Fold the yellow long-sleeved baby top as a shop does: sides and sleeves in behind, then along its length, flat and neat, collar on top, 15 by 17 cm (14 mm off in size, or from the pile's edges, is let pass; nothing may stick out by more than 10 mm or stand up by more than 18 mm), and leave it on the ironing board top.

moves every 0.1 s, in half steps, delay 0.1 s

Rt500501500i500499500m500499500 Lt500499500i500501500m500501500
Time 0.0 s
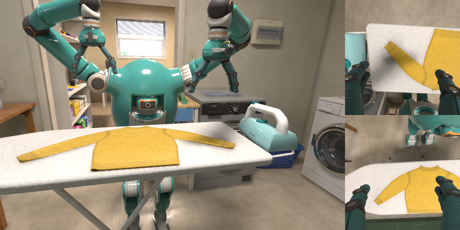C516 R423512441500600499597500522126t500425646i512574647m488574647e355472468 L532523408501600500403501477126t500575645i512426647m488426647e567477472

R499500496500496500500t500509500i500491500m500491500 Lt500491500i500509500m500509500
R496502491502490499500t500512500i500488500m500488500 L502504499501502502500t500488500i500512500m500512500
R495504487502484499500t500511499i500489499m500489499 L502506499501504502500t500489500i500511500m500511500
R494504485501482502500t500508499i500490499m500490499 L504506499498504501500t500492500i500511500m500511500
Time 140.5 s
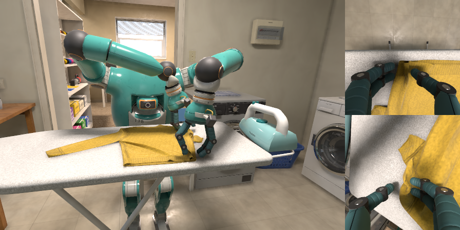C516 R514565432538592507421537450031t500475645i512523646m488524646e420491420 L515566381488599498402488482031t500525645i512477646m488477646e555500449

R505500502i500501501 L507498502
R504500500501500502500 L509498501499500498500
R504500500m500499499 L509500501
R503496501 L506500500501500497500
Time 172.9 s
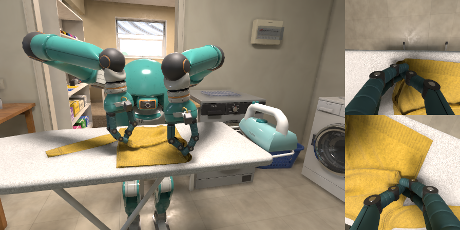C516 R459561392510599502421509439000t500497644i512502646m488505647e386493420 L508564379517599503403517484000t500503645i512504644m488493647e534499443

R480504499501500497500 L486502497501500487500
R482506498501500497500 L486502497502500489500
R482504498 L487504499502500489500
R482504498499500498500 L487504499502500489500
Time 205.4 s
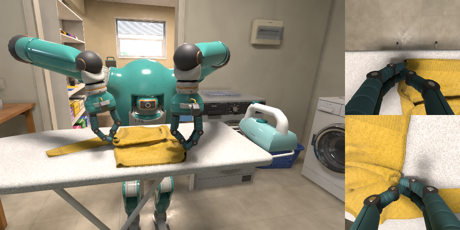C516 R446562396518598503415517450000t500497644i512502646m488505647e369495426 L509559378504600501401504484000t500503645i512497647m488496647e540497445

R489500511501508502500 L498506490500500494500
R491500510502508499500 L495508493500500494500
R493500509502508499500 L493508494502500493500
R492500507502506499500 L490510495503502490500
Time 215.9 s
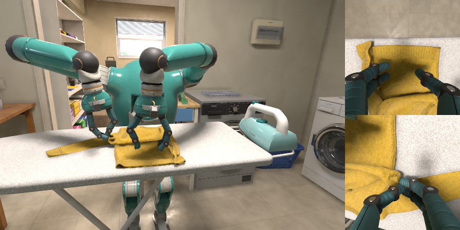C516 R442562400517599503410517461000t500497644i512503646m488505647e365495429 L482561381495600499401495484050t500534645i512467647m488467647e527497442

L535472529498500507500
L542474537501500508500
L550472547501500508500
L555472554498500507500
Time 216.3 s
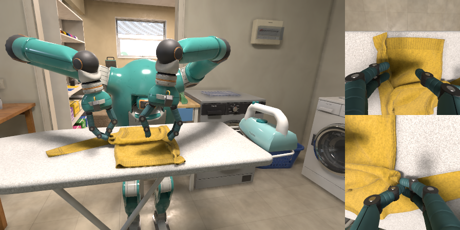C516 R442562400517599503410517461000t500497644i512503646m488505647e365495429 L490555388489599498402489484050t500534645i512467647m488467647e541492447

L562476562498500507500
L568480570500500506500e588478561
L571482573500500506500e587482569
L572484575500502506500e584492575
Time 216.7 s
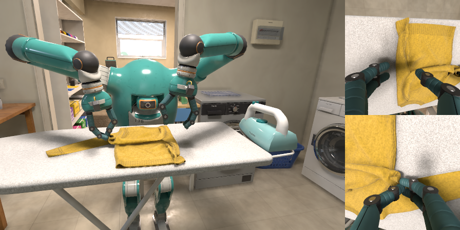C516 R442562400517599503410517461000t500497644i512503646m488505647e365495429 L504550402484599497403484484050t500534645i512467647m488467647e560487459

Re501496502 L572488575501502508500e581502578
L569488572500500506500
L562492566500500506500
L552496557500500506500
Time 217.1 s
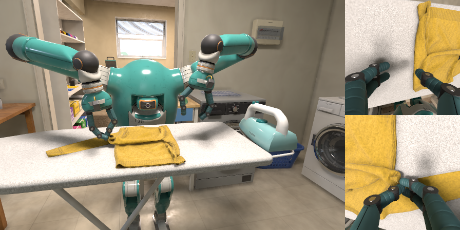C516 R442562400517599503410517461000t500497644i512503646m488505647e365494429 L519547418479598496404479485050t500534645i512467647m488467647e577486476

L530500533
L511500511
hold
hold
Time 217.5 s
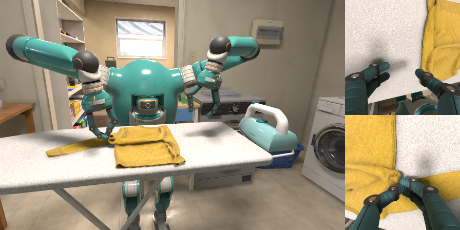C516 R442562400517599503410517461000t500497644i512503646m488505647e365494429 L524547424476597496404476485050t500534645i512467647m488467647e584488485

R502500495500496500500
R504500488498490501500
R504500483498488501500
R505500481498490501500
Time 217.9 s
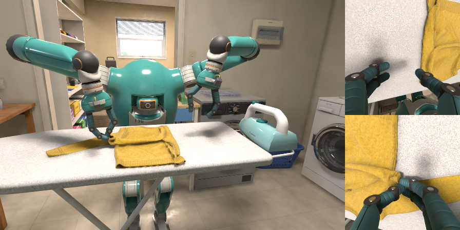C516 R442562399516599503411516456000t500497644i512503646m488505647e366495429 L524547424477597496404476485050t500534645i512467647m488467647e584488485

R505500481499492503500
R505498481497492503500
R507498480499492503500
R507498480498494501500
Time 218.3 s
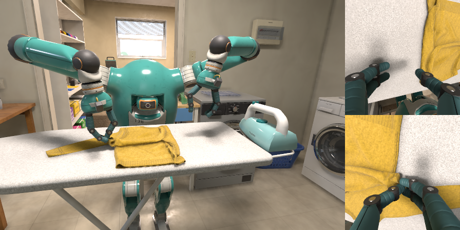C516 R444562395515599502414514451000t500497644i512502646m488505647e369495427 L524547424477597496404476485050t500534645i512467647m488467647e584488485

R507498480
R508496482498498501500
R509494484501502502500
R511490485503506501500
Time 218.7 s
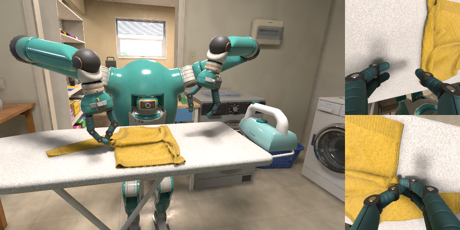C516 R445561390514599502415513449000t500497644i512502646m488505647e372495425 L524547424477597496404476485050t500534645i512467647m488467647e584488485

R518484486505512502500
R525478486507518502500
R528476489510524503500e539486489
R531476490512528504500e541484490
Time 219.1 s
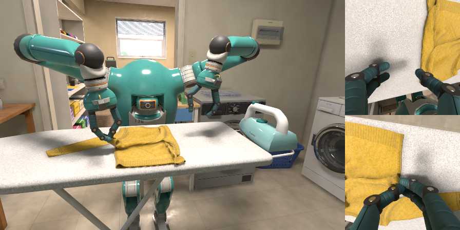C516 R449558388513599505410514459000t500497644i512503646m488505647e377494423 L524547424477597496404476485050t500534645i512467647m488467647e584488485

R531476490512530504500
R530482488512530504500
R528486489513530506500
R529486491513530506500
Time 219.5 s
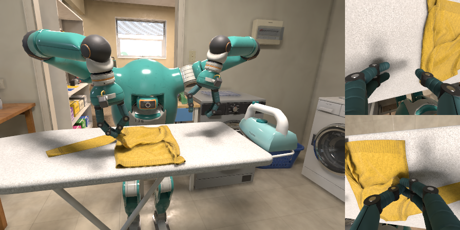C516 R456553386512599512403514481000t500497644i512503646m488504647e386492421 L524547424477597496404476485050t500534645i512467647m488467647e584488485

R529488491511532506500
R529490491512532508500
R529490491512532508500
R529492491512534508500
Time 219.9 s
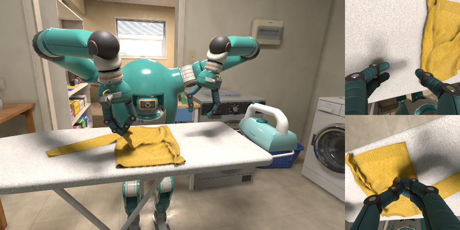C516 R461551384511598518401511502000t500497644i512503646m488504647e396492419 L524547424477597496404476485050t500534645i512467647m488467647e584488485

R529494491509534507500
R529496493507532508500
R518498495504520505500
hold
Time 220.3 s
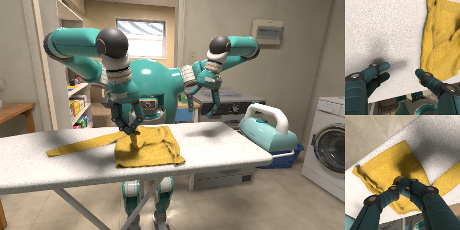C516 R468549382510597523404503529000t500497644i512503647m488503646e405493418 L524547424477597496404476485050t500534645i512467647m488467647e584488485

hold
hold
hold
R507498497501506502500
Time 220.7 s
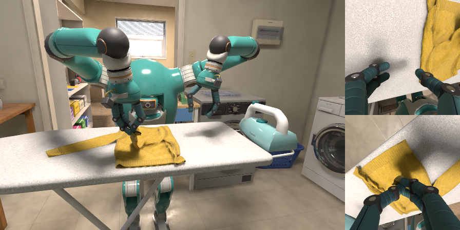C516 R468549382510597523405503530000t500497644i512503647m488503646e406493418 L524547424477597496404476485050t500534645i512467647m488467647e584488485

R513496495499514503500
R518494495500518504500
R519494495500520504500
R523494493500522504500
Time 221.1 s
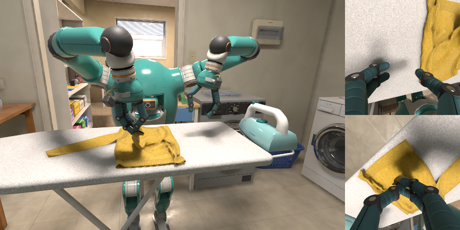C516 R471548381510597522408501539000t500497644i512503647m488503646e408493418 L524547424477597496404476485050t500534645i512467647m488467647e584488485

R525496493500524504500
R527498492500526504500
R528498494500528506500e534496506
R528498496502530506500e536496505
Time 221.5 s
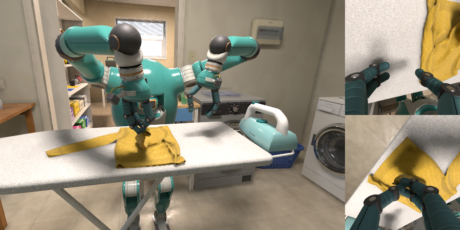C516 R476547380511597520417498556000t500497644i512503647m488503646e414492418 L524547424477597496404476485050t500534645i512467647m488467647e584488485

R528500496502532506500
R531504497503532507500
R532508499503534507500
R533510498505534507500
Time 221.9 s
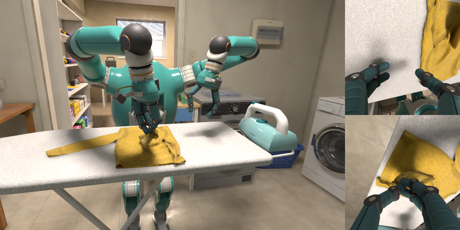C516 R483548379511598519432493573000t500497644i512504647m488503646e422493419 L524547424477597496404476485050t500534645i512467647m488467647e584488485

R529510497504532505500
R525514497502526506500
R522514496502522506500
R519518495501520504500
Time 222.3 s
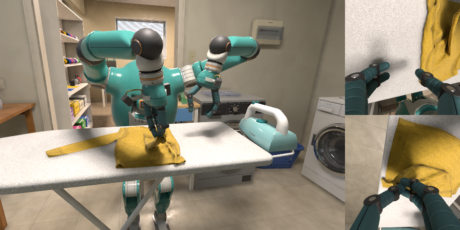C516 R489550378511598519450489586000t500497644i512504647m488503646e429496420 L524547424477597496404476485050t500534645i512467647m488467647e584488485

R518520495499516503500
R513522495499514503500
R510524494499512503500
R510526494498510501500
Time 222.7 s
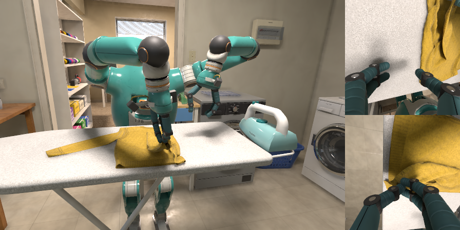C516 R492555377511598518461487591000t500497644i512504647m488503646e434499420 L524547424477597496404476485050t500534645i512467647m488467647e584488485

R509524495498508501500
R507522495498506501500
R505518496
R501510497500502500500
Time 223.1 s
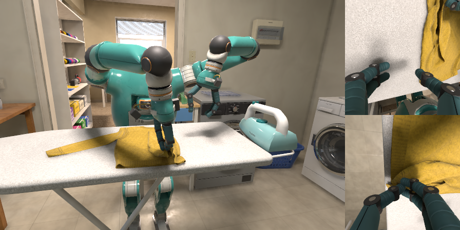C516 R494560376511598516466488593000t500497644i512504647m488503646e435502420 L524547424477597496404476485050t500534645i512467647m488467647e584488485

hold
hold
hold
R500504500
R500508500500500504500
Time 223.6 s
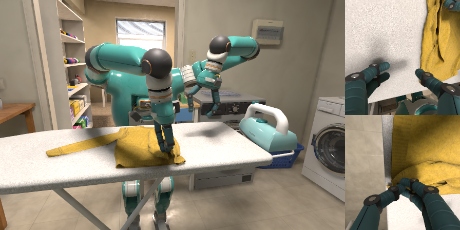C516 R494561376511598516467488594000t500497644i512504647m488503646e436502420 L524547424477597496404476485050t500534645i512467647m488467647e584488485

R500512500500500506500
R500514500502500506500
R499514498502500506500
R499514498502500506500
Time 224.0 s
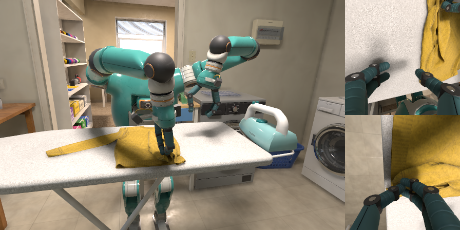C516 R494563376508598517467486593000t500497644i512504647m488503646e438505420 L524547424477597496404476485050t500534645i512467647m488467647e584488485

R499512498502500506500
R500510500
R500506500501500502500
hold
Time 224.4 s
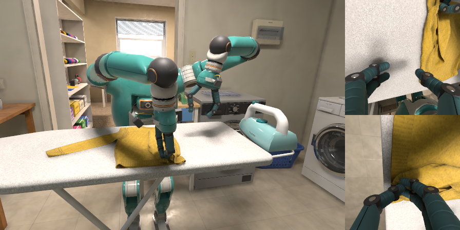C516 R494566376505598518467484593000t500497644i512504647m488503646e442509421 L524547424477597496404476485050t500534645i512467647m488467647e584488485

hold
hold
R499498498498500501500
R500498496496500500500t500514491i500488493m500488493
R502498495496500500500t500496499i500504498m500504498
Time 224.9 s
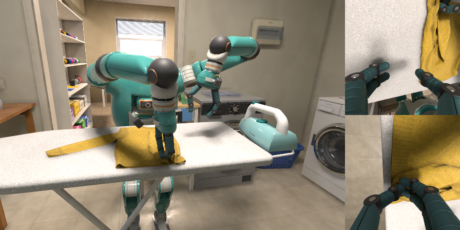C516 R494566375504598518467484593000t500497644i512504647m488503647e443509422 L524547424477597496404476485050t500534645i512467647m488467647e584488485

R502498493496500500500t500483501i500515500m500516500
R500498494496500500500t500480503i500517501m500518501
R500496494496500500500t500483502i500513501m500515501
R500496496496500500500t500494500i500505500m500506500
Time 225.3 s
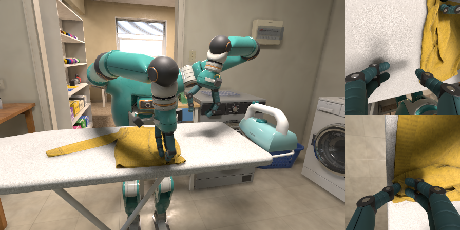C516 R494565374505599515467488594014t500484645i512515646m488515646e442508421 L524547424477597496404476485050t500534645i512467647m488467647e584488485

R502494495493500498500m500501500
R500486496493500498500t500502500
R500478496493498498500
R499478498493486498500
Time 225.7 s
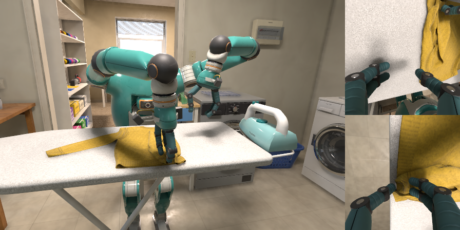C516 R494563373505599510467492594025t500478645i512520646m488521646e440505421 L524547424477597496404476485050t500534645i512467647m488467647e584488485

R498478501494474496500
R496476500496466495500
R494474500499464496500
R491474499499466496500
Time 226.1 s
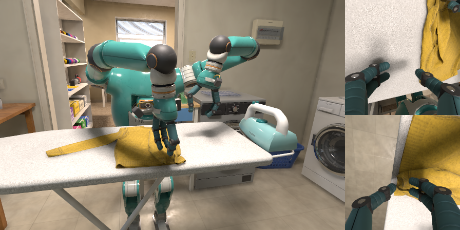C516 R494558372506600507452497588024t500479645i512520646m488520646e437501421 L524547424477597496404476485050t500534645i512467647m488467647e584488485

R487474501497466497500
R483476500497466497500
R478478500497466497500
R468482501497466497500e461472498
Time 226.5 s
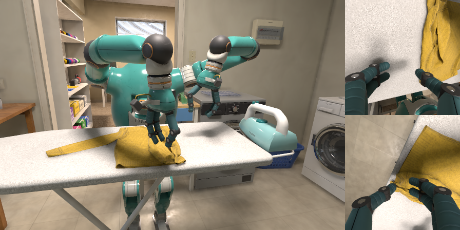C516 R491553372507600507431500572024t500479645i512520646m488520646e434498421 L524547424477597496404476485050t500534645i512467647m488467647e584488485

R454482503497466497500
R438482505497466497500
R425484505497464497500
R412486506497464497500
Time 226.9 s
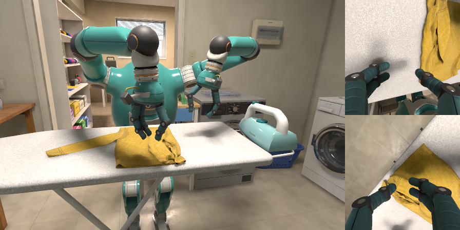C516 R482549373507600505415503552024t500479645i512520646m488520646e422491420 L524547424477597496404476485050t500534645i512467647m488467647e584488485

R404486507497466497500
R400488508497466497500
R402492508497466497500
R409496507497466499500e417494517
